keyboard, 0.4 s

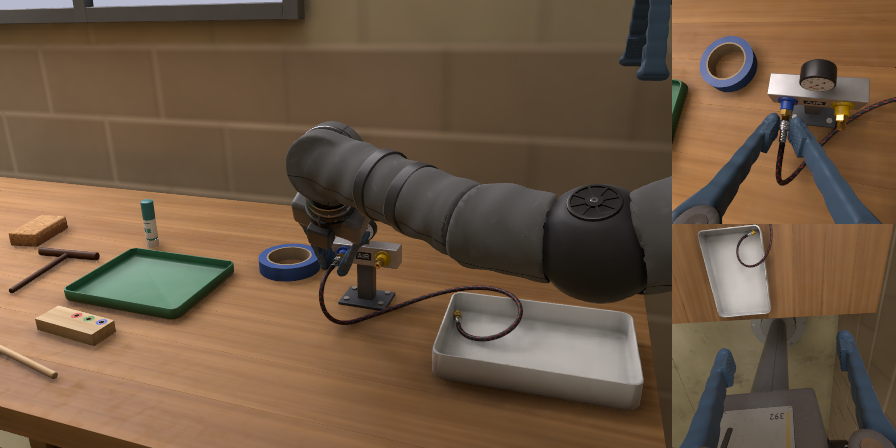R 393 110 827, 0 100 0, 26 0 97, 124. L -14 397 871, 2 80 60, 90 24 -35, 12. Camera 485, -1 36 93, 100 3 0

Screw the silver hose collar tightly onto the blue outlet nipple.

L> d1 f2 s1 i11 j28 x12
